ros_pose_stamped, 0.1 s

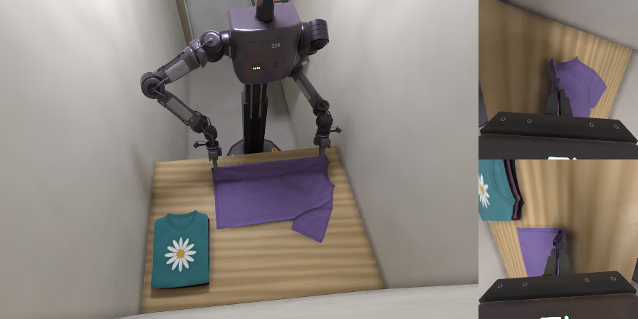R 360 -296 894, 53 -1 -85, -85 3 -53, 3. L 374 302 892, 54 -1 -84, 84 -2 54, 3. Base. Camera 1002 -209 2075, -50 4 -87, 13 99 -3
right_pose: {position: {x: 0.3604, y: -0.2962, z: 0.8937}, orientation: {x: -0.668, y: 0.691, z: -0.197, w: 0.195}}
right_gripper: {position: 0.0032}
left_pose: {position: {x: 0.3744, y: 0.3023, z: 0.8922}, orientation: {x: 0.687, y: 0.671, z: 0.198, w: 0.198}}
left_gripper: {position: 0.0033}
base: {forward: 0.0000, left: 0.0000, turn_left: 0.000}

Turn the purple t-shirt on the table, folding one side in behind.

right_pose: {position: {x: 0.3428, y: -0.2957, z: 0.8740}, orientation: {x: -0.672, y: 0.690, z: -0.191, w: 0.192}}
right_gripper: {position: 0.0003}
left_pose: {position: {x: 0.3574, y: 0.3032, z: 0.8719}, orientation: {x: 0.688, y: 0.672, z: 0.192, w: 0.193}}
left_gripper: {position: 0.0016}
base: {forward: 0.0000, left: 0.0001, turn_left: 0.000}
